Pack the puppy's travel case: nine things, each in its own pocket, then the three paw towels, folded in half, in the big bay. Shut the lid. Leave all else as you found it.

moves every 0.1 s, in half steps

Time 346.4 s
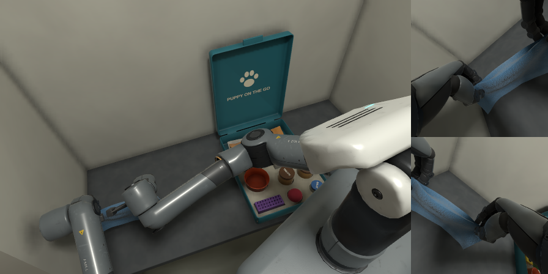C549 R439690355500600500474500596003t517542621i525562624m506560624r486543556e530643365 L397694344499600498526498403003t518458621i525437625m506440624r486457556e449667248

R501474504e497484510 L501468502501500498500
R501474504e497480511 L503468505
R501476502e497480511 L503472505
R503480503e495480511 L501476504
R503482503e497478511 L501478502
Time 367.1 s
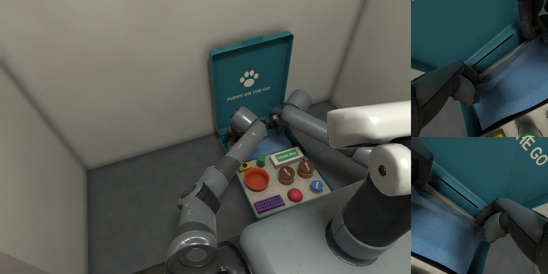C549 R563709441504599487470514595002t517541622i525560624m506559624r486543556e624661353 L524712424507597478529477407003t517459621i525438625m506441623r486457556e486655330

Rt501512495i499492497m500492496r500499503 Lt501489496i499509497m500506498r500501503
Rt500499500i500498500m500499499r500497506 Lt500502500i500503499m500501500r500502507
Rt499491501i500502500m500504500r500500507 Lt499509502i500499500m500497501r500501507
Rt499490501r500499506 Lt499510502m500497501r500500506
Rt500491501i500502500m500504500r500500505 Lt499509502m500496501r500501505
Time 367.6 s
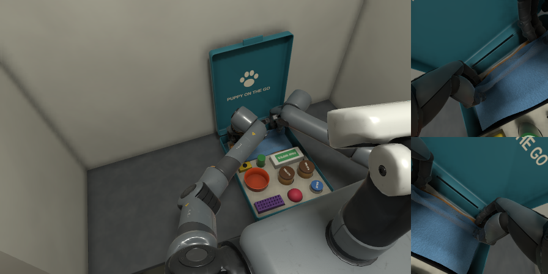C549 R563709441504599487470514595013t517532623i525562624m506562624r487541564e624661353 L524712424507597477529477407013t517468623i525438625m506438625r487459564e486655330

Rt500494501i500503501m500504501r500499503 Lt500507501i500497500m500496500
Ri500504500m500504500 Li500496500m500496500
Ri500503500
hold
Rt500497500i500503500m500502500 Lt500502500i500498500m500498500
Li500498500
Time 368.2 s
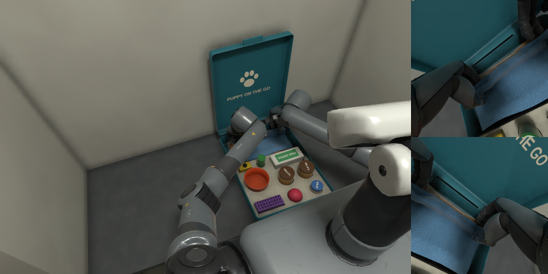C549 R563709441504599487470514595023t517527624i525566624m506567624r487540566e624661353 L524712424507597477529477407023t517473624i525433625m506434625r487460567e486655330

Rt500498500
hold
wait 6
R500494500 L500494500
R500488500 L501488498
R500480500 L501480498
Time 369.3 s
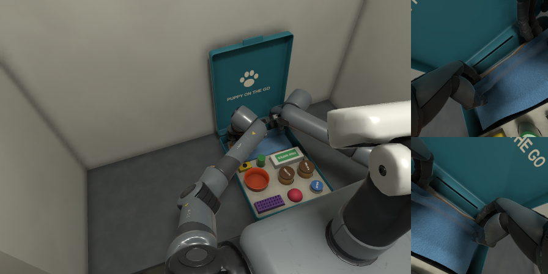C549 R563708441504599487470514595026t516526624i525568624m506568624r487540566e624661353 L524711423507597478529477407026t517474624i525432625m506432625r487460567e486655330

R500476500 L498474499
R501468498 L500468500
R501464496 L501464496502500501500e482496503
R503460490 L503458490506500502500
R505458485504500501500 L503458482510500503500
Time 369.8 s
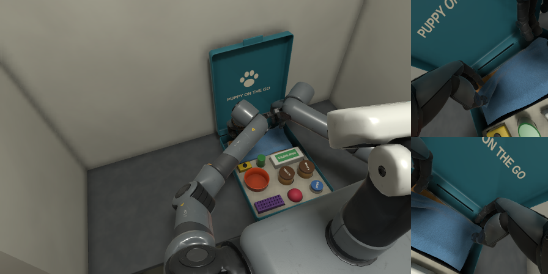C549 R564699440504599487470514595026t516526624i525568624m506568624r487540566e626660354 L525702422506598480529479407026t517474624i525432625m506432625r487460567e482654330

R506462481506498502500 L506462479513500504500
R506468479506498502500 L507468477513500504500e471508485
R506472481504500501500 L508472479511500503500e469500491
R505478485504500501500 L505480485510500503500e475498494
R503484489 L503486489508500502500e483500495
